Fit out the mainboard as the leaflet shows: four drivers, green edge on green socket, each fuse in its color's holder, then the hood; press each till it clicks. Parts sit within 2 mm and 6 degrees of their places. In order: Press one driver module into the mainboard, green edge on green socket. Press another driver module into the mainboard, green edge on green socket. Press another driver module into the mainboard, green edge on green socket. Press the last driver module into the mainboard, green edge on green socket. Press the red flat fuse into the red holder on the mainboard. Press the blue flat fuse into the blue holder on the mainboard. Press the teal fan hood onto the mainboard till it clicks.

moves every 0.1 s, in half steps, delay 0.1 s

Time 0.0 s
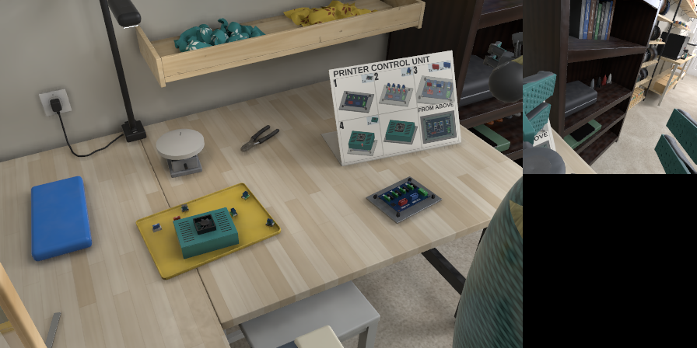C538 R659643539550517585585509448112e724560471

hold
B500500504
B500500516
R498500500 B500500531
R494500501 B500500545
B500500556
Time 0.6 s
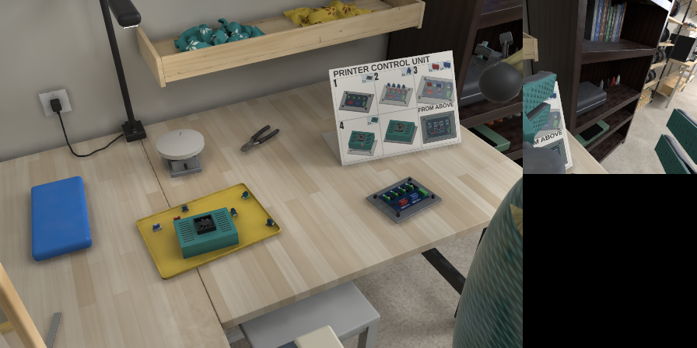C538 R647643540544518588588509454111e719560476

R496500499 B500500565
B500500570
B500500571
R498498498 B500500568
B500500561
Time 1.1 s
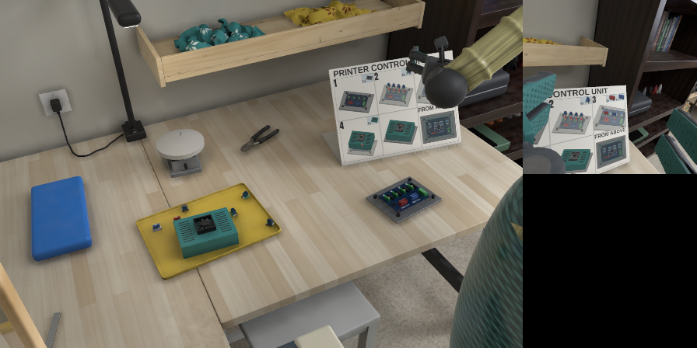C538 R603643540522518596597509477112e690560495

B500500552
R502500500 B500500540
B500500525
R504498499
R506498501
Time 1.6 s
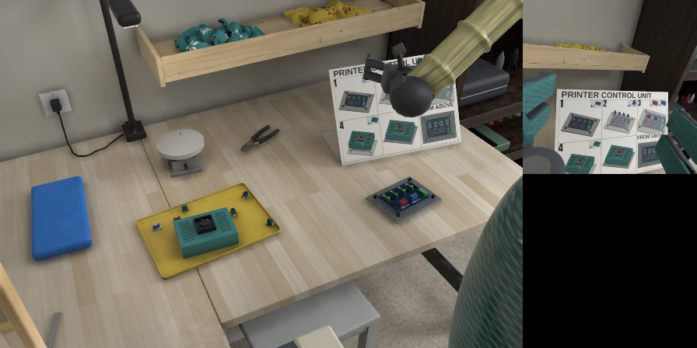C538 R577643535507518598599509491112e667560504

hold
hold
hold
hold
R498500498
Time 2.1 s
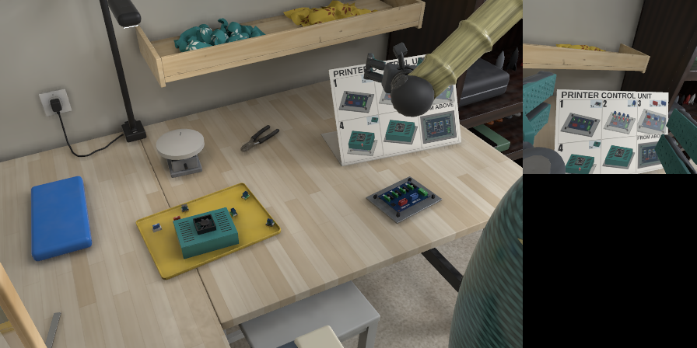C538 R578643535507518598599509492112e667560504

R482504494
R461508488498500500500
R439512482494500501500
R424518479488498502500
R411524474480496504500
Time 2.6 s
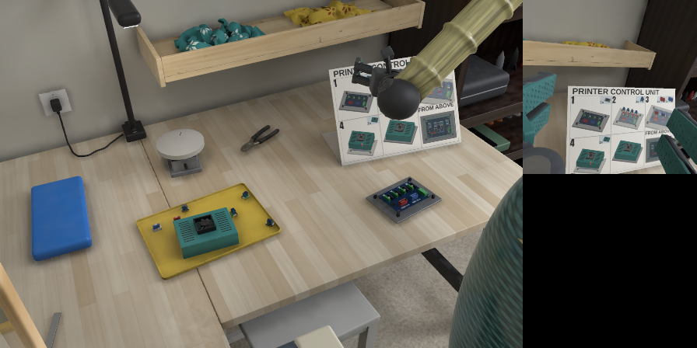C538 R568645532507521598599510491112e658560504

R406528471473496506500
R406528473469496507500
R413526474467494507500
R419526476465492509500
R426526477463492510500
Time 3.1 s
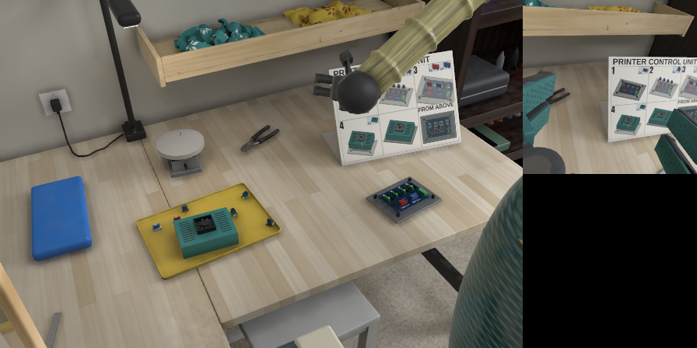C538 R544653525502546589599513491112e641564508

R428526478463492510500
R430526480463492510500
R432526480463492510500
R434524479464492512500
R434526479466492511500
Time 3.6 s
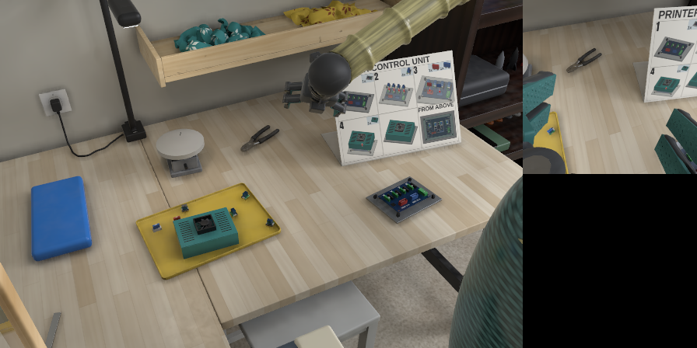C538 R524660519492572569598519491112e636572515

R432528480466492511500
R430530478464492512500
R430530478464494514500
R426532479464494514500
R421536476466492513500
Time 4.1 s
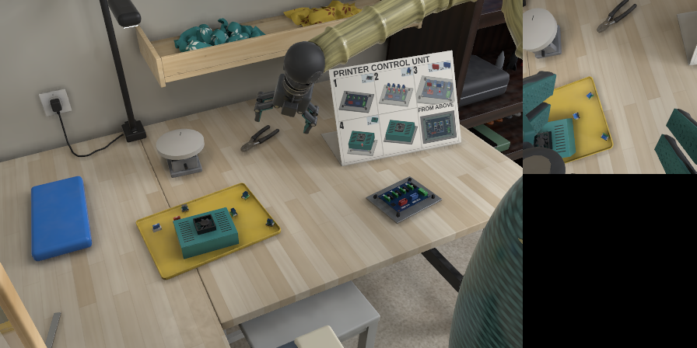C538 R506668514480589542596526489112e629584523

R415542473468492515500e459566529
R411546474470492514500
R411550474478494511500
R413550475486496509500
R421550476491498508500
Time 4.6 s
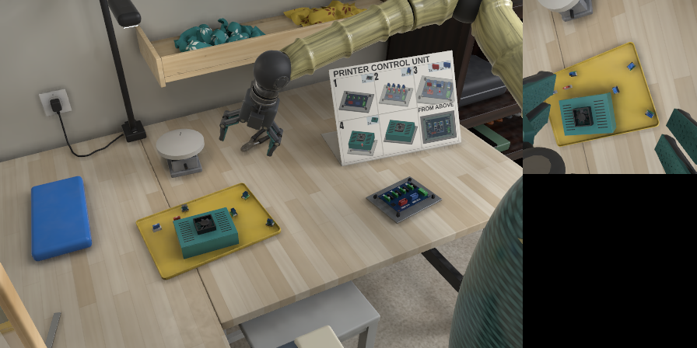C538 R482681507470594517594533487112e615599528

R430548480
R444544485
R454538487
R467528491
R478522494
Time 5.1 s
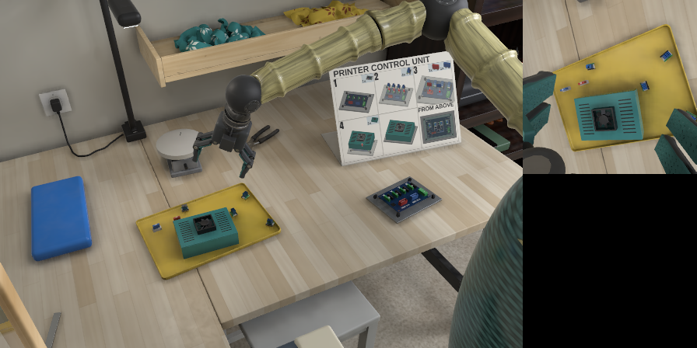C538 R466693502467593515593535486112e599607525

R489512498
hold
hold
hold
R502504502502494500460
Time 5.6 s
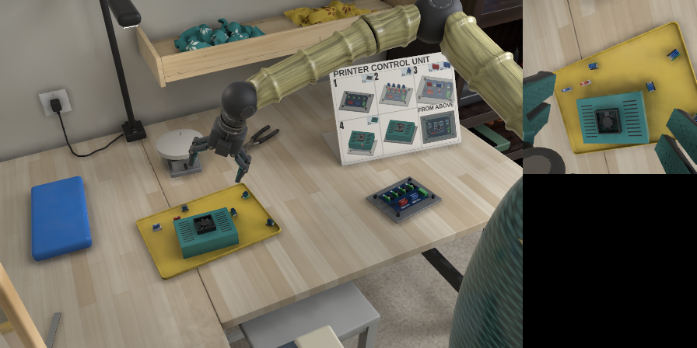C538 R464695502467593515593535487112e595609524

R504510501506486499460
R507512505507478496460
R507514505509472494460
R508516507510468492460
R509518504510466490460
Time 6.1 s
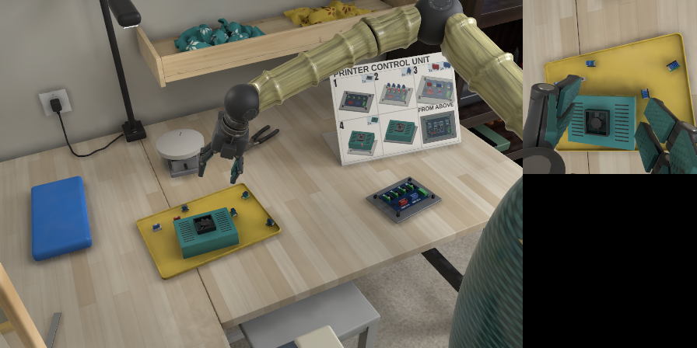C538 R466698503467593515594532506071e596610525

R509518504508466490460
R509516504508466488472
R509514506508464488500
R507514505508464488500
R507516503508464488500
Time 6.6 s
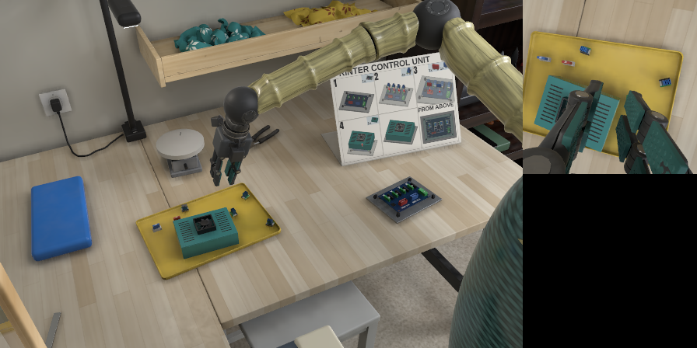C538 R468702504473596512590521539028e596614527

R507516503506464489500
R507514505506466489500
R507512505506466489500
R507512503506464491500
R507514503505462493500
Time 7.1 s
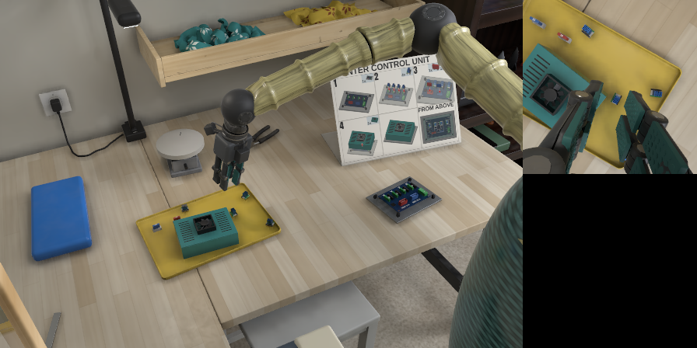C538 R470707505480598509573509568028e595617528

R507514505504464491500
R507514505504464491500
R505514503504464491500
R507514503504464491500
R507514503505462493500e499520506
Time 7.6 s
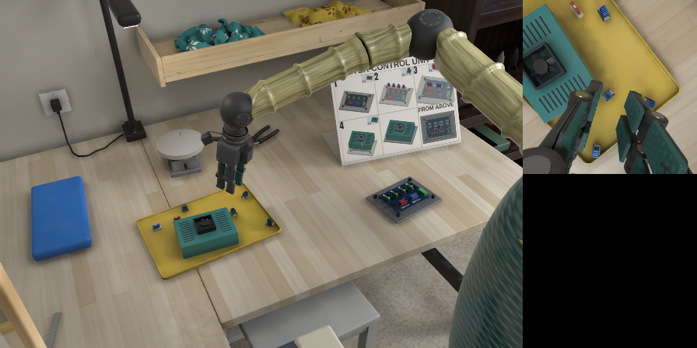C538 R472710507485599507545501589028e594621529

R507514503503462493500
R505516505502464491500
R505514503502464491500
R505516503500464492500
R507516503500464490500
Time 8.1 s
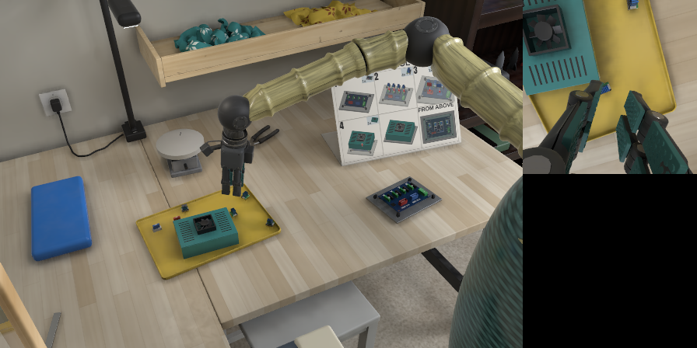C538 R474715507491599504511497599028e593626530

R507516503498464490500
R505516503498464490500
R505518505498464492500
R505518503499462494500
R505516503499464496500
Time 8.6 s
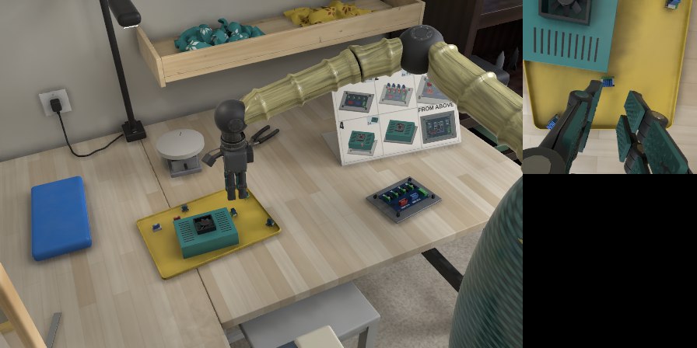C538 R475719508498600500477499597028e592631530

R504516501500468498500
R502516502500474498500
R502514502500478500500
R502512500502484500500
R502512500502490500500
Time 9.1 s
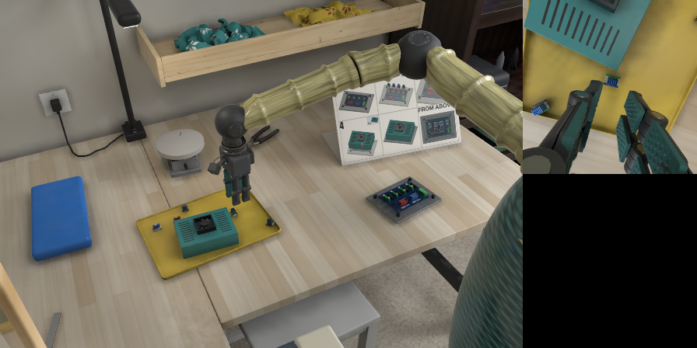C538 R476724509500600500452500588028e591635530

R500508500500496500500
hold
hold
R500498498
hold
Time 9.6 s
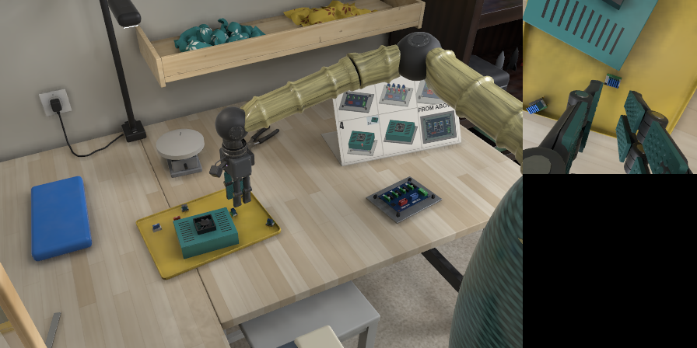C538 R476725509500600500450500586028e591636531

hold
hold
R500498498
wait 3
R500512498
R498526498
R498530498500498500500
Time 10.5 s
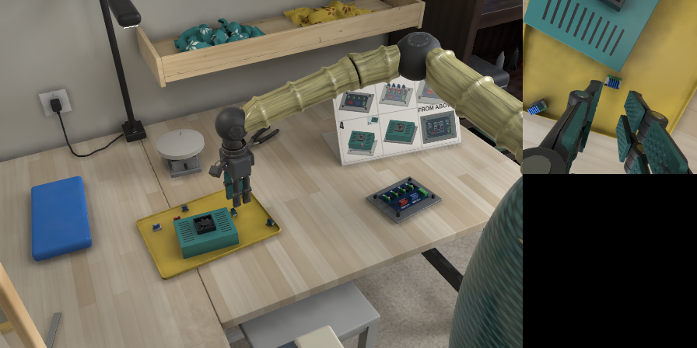C538 R476726509500600500450500586028e591636530

R500528498
R502522498
R500518500
R500514500
R500508500
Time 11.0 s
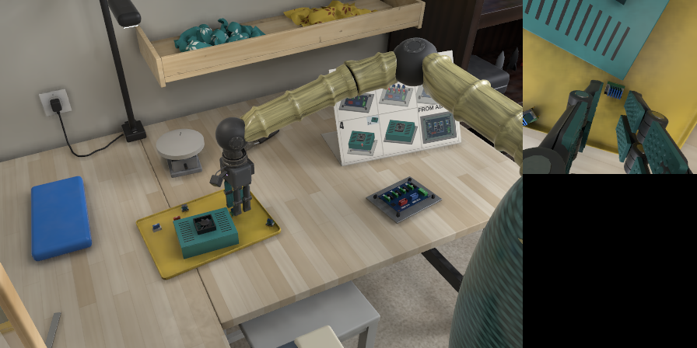C538 R476733508500600500449500586028e590640530

hold
R500500500500500500472
hold
hold
hold
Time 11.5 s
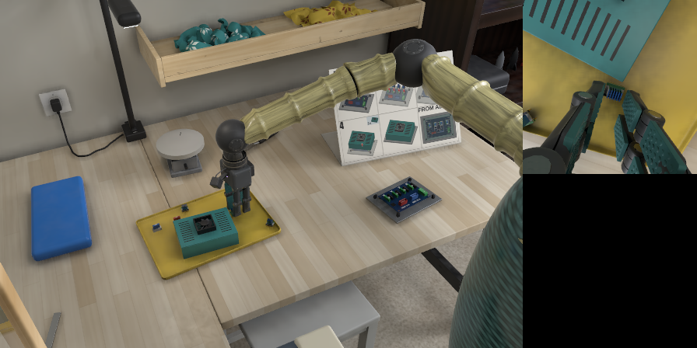C538 R476734509500600500449500586014e589640530

hold
hold
R500488500
R504474499
R516460499500500502500
R531452502503500505500
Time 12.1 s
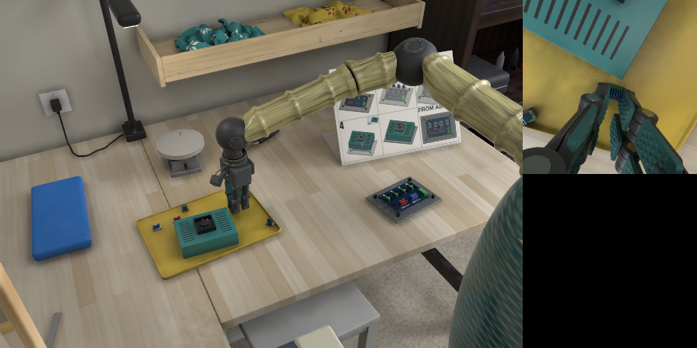C538 R476731509500600500449500586012e590639531

R560454506507500513500
R586464510512500520500e611464544
R596474510516500525500
R598480508516500527500
R600486508515500523500
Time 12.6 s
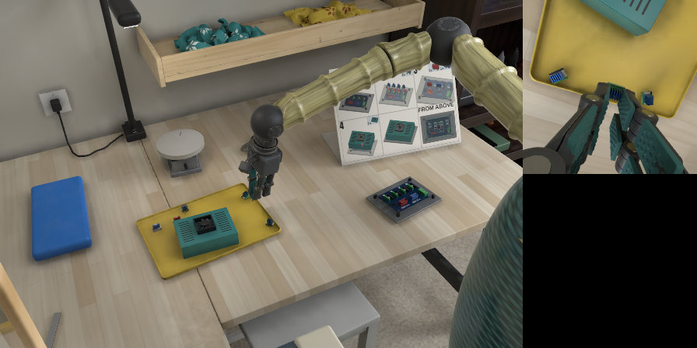C538 R494721510485598510450484585012e613629539

R604488509512500516500
R604490511508500507500e606496516
R604494511504500499500e601498511
R603496511503500495500e593502507
R604496511503502493500e595502504
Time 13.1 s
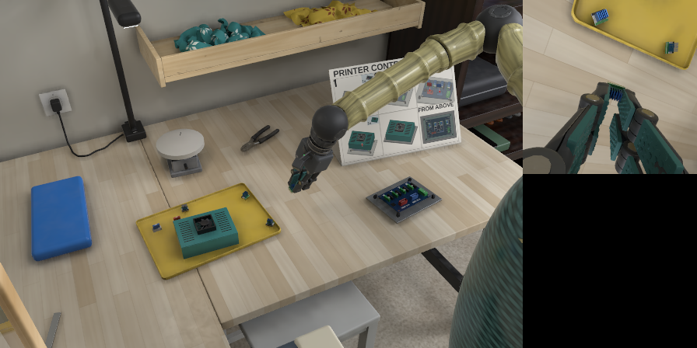C538 R522718513472594519453469583012e644626544

R604498511503502493500e596504500
R604500511500500492500e597508496
R604502509497500486500e591510493
R604504509492502481500
R604506509485500477500
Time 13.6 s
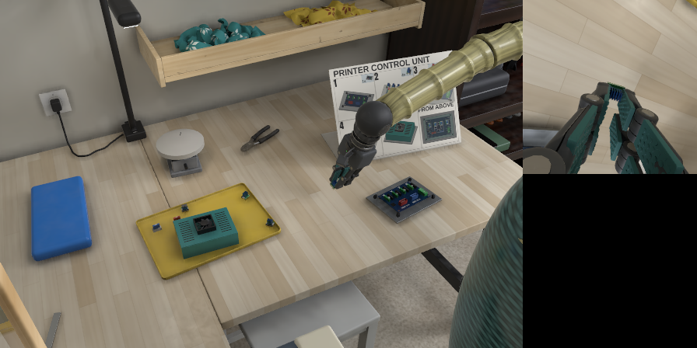C538 R551717515478595520451471583012e672628544

R602508509480500474500
R594510509479500476500
R584512509481500479500
R571512507486500484500
R556512504492500490500
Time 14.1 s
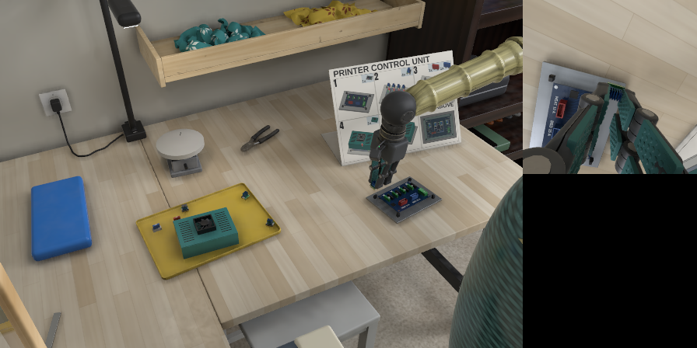C538 R577720517495600504448494585012e694633540

R538516504
R521518502
R508512500
hold
hold
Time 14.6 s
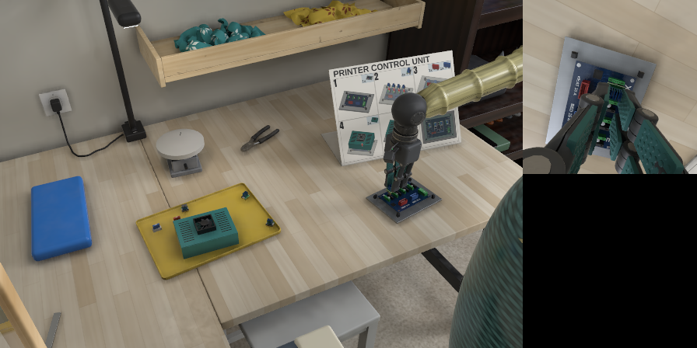C538 R587724517500600500448500585012e702636537

R498508502e500510502
R499516504500498500500
R498518502
R498514500
R500510500
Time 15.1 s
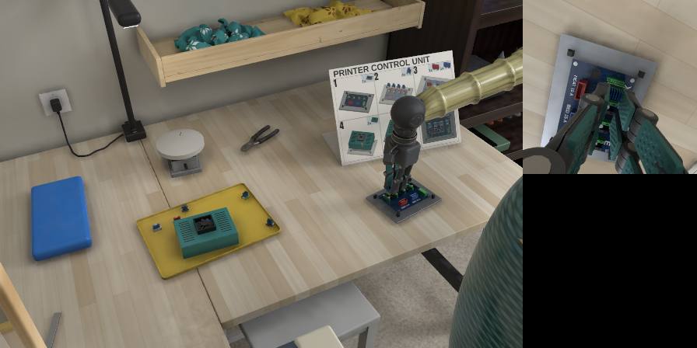C538 R587726518500600500447500585012e701638538

R500508500
R500508498
R500508498
R500508498
R500510498
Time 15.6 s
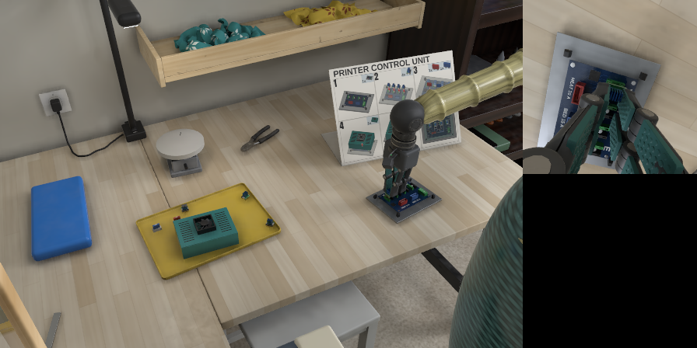C538 R587729518500600501447500585012e701639538

R500512500
R500516500
R500518498
R500520498
hold
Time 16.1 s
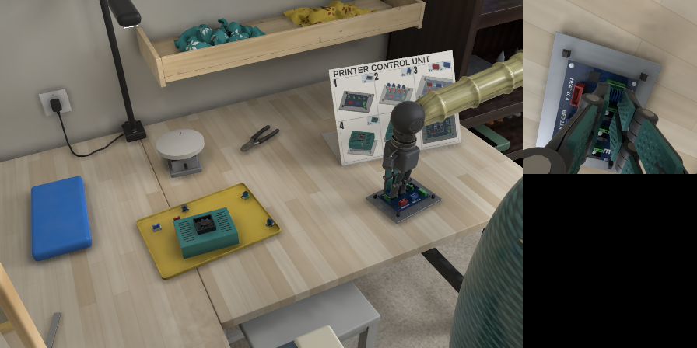C538 R587730518499600500448499585012e701639538

hold
R500508498
R500502498
R500496498
R500492498
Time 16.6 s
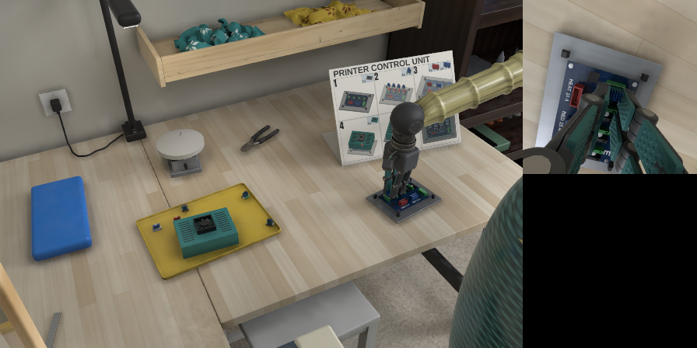C538 R587731518500600500448500585012e701639538

hold
hold
hold
R498494500498500500510
R500494500498500500508
hold
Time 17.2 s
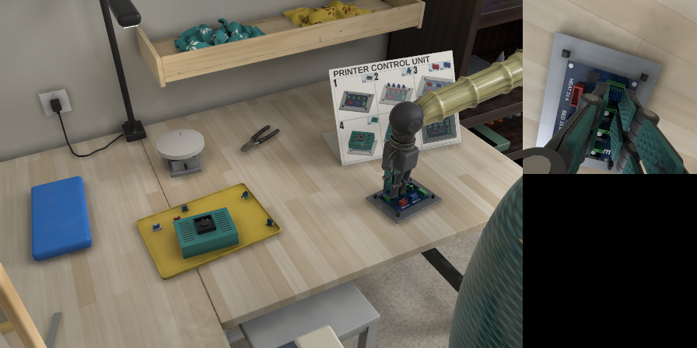C538 R586730518500600500447500585020e700639538

R500500498
R498494498
R500484498
R488472501502498502503
R462462504505496503500
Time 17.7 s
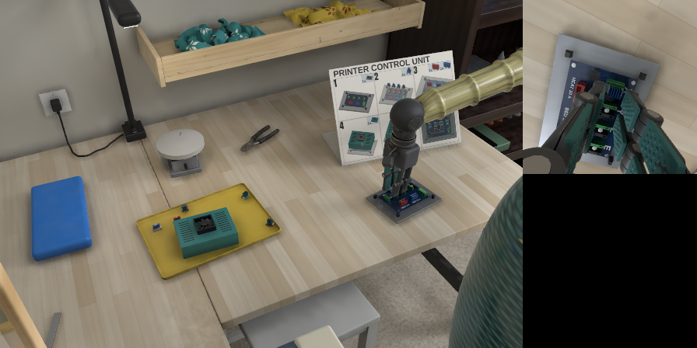C538 R586727518500600500447500585021e701638538

R434464506510496508500
R409474507517494515500
R397482507525492519500e422478519
R393486508525492523500
R393490508521490522500
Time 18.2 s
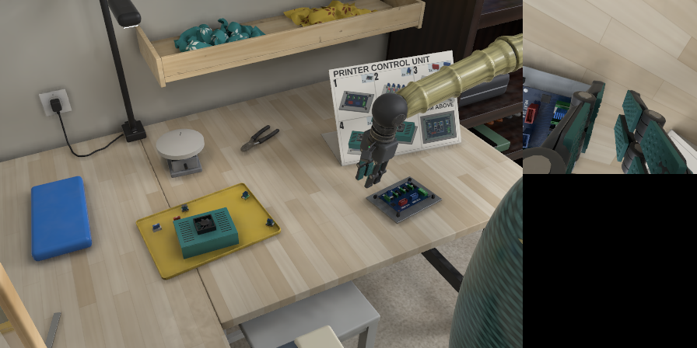C538 R565720520488598514444481580024e686631542

R393492508514490517500
R391496509508490510500
R389496509503488505500e406492508
R391496507503488503500
R393500506503490503500
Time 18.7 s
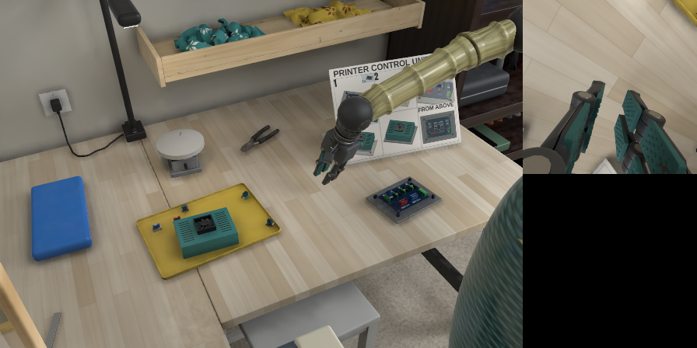C538 R535718523477595521439469572024e662627545

R391502509500490502500
R391504509495488497500
R395504508491490488500e391510488
R399506507485490479500
R408510507482492475500
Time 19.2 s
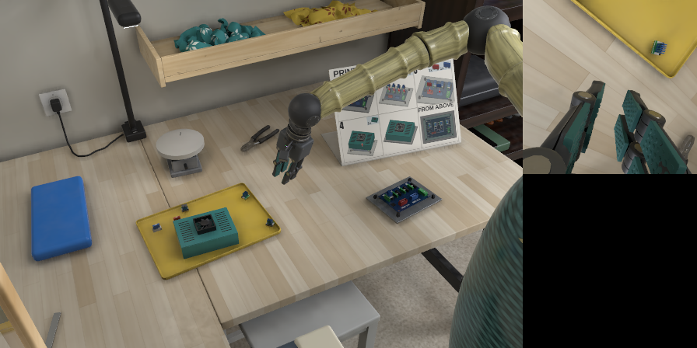C538 R507719526481597515430476568024e633626543

R413510506482492475500
R425510504486494481500
R437512503491496486500
R454516504496496493500
R470518502
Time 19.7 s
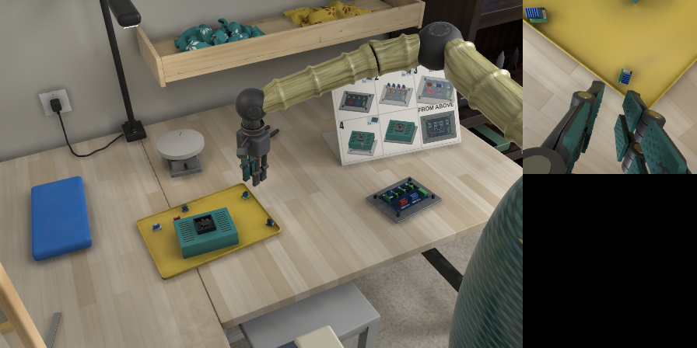C538 R486722527500600500424500565024e605632536

R484514501500498500500
R494506499
R497502497
R502500500
hold
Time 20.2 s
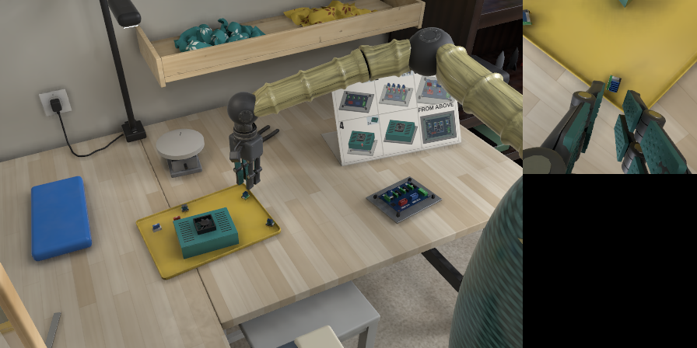C538 R483725527500600500423500564024e599635535

R500506500
R498518500
R500526500
R500528502500498500500
R500526500
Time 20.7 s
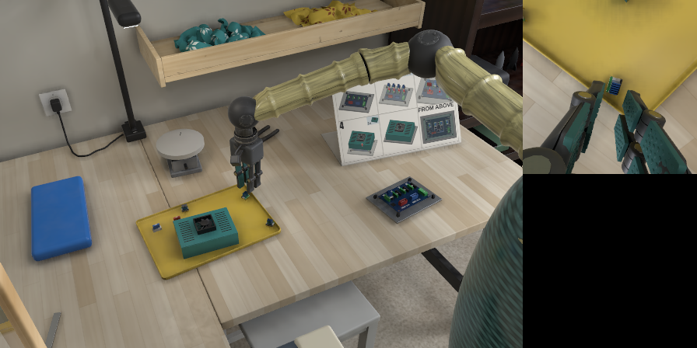C538 R483729528500600500423500564024e599637535

R500522500
R500516500
R500510500
hold
hold
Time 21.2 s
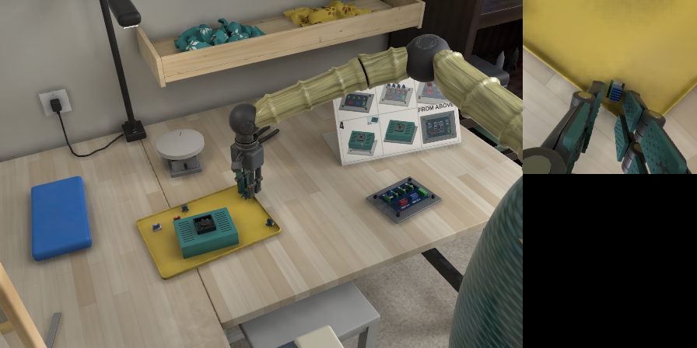C538 R483734528500600500423500563024e598639535

R500498500500500500476
hold
R500500500
hold
hold
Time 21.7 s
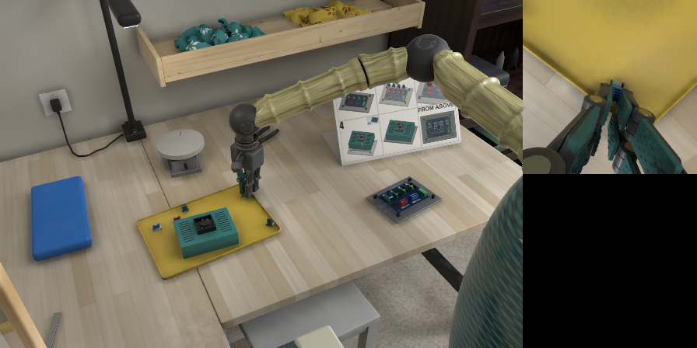C538 R483734528500600500423500563008e598639535

hold
R500488500
R502474500500502500500
R514460497502508502500
R529452494503514503500
R548456494504522509500
R562468495507528515500
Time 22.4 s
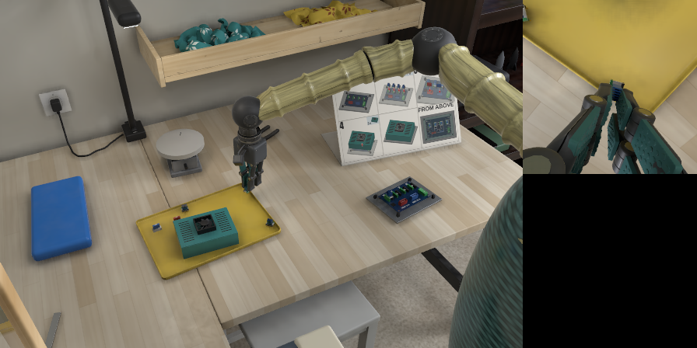C538 R486726527498600501426498567008e603634536

R564478495508528519500
R560484491508528519500e582482521
R560488493508528519500e579484518
R560490493506530519500e579482514
R560488493504530520500e574486511
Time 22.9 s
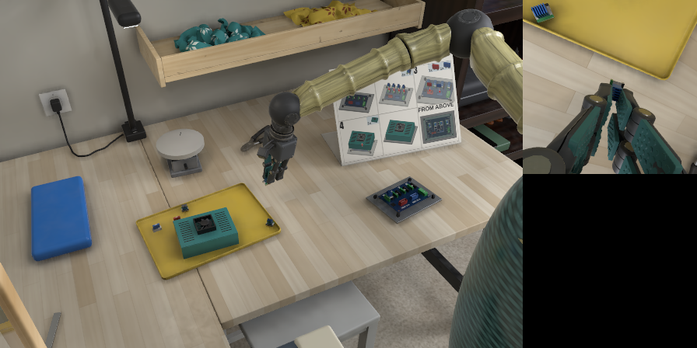C538 R503720526483598512448481583008e625626542

R560492493504530518500e571492509
R562492493501532514500e570500510
R566494494496534509500e567502508
R568494494493536506500
R566496494491536506500
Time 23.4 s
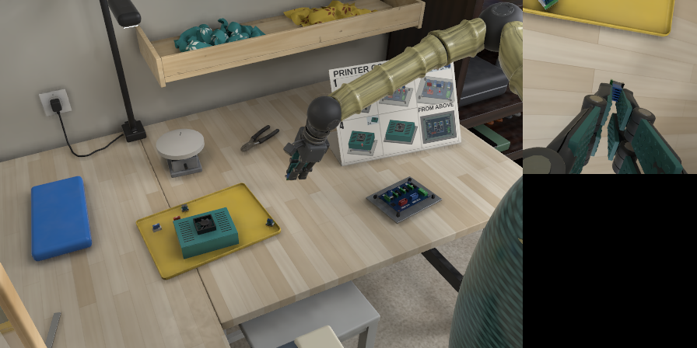C538 R520718524474594521479473594008e645624544

R564498493491534504500
R564498493491534504500
R564498493491536504500
R566498492491536504500
R566498492493534504500
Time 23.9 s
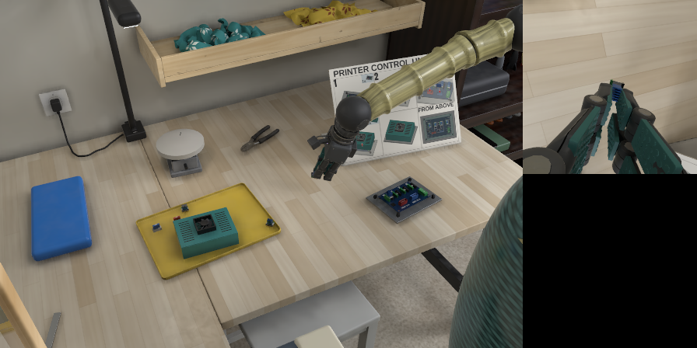C538 R538717522475594522513481597008e662626544

R566500492493534504500
R566500494492536502500e563520497
R566500494490536500500e562522495
R566502492487534499500e558516492
R563504491485532495500
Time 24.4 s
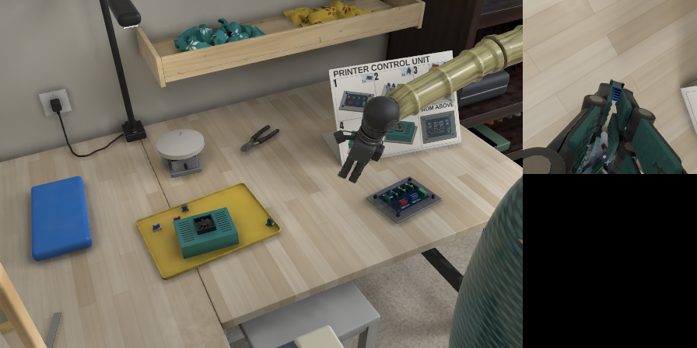C538 R556717520479595522545489589008e679630543

R561504491482530492500
R562504493481530488500
R564504493481530488500
R563506491483528487500
R561508491483526487500
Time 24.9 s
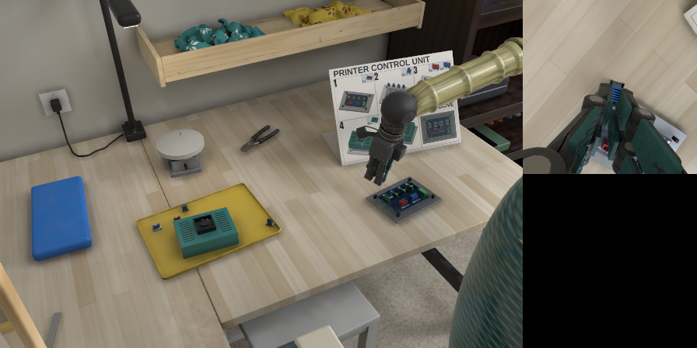C538 R574718518491599511569499573008e693633540

R558510494485526489500
R552510495490522492500
R546512494493518495500
R532514495495514497500
R520516496500508498500
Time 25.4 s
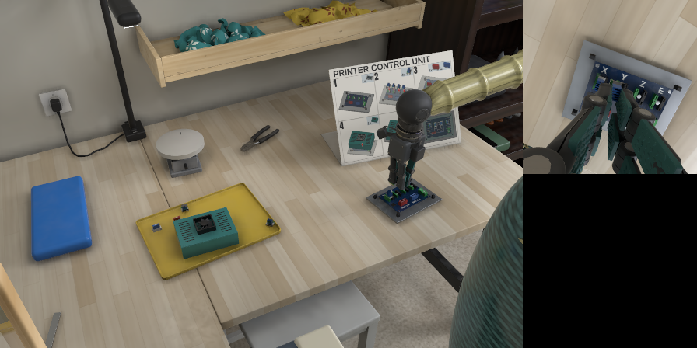C538 R589721516499600501583500556008e706639536

R508512498
hold
hold
hold
R500510500
R500518500
